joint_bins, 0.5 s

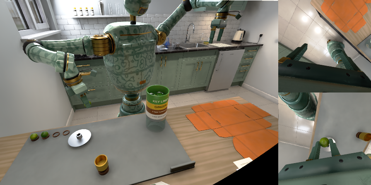R joints 93 114 -90 133 -113 101 -104, 242 -440 1019, 0 16 -99, 100 1 1, 30. L joints -8 135 18 96 164 -102 49, 424 392 1231, 0 0 -100, 0 -100 0, 110. Torso joints 355. Base. Camera 781 -557 1366, -66 55 -51, 64 77 -2

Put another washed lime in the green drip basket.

131 51 152 135 130 145 186 68 128 128 128 128 128 128 128 255 128 128 128 128
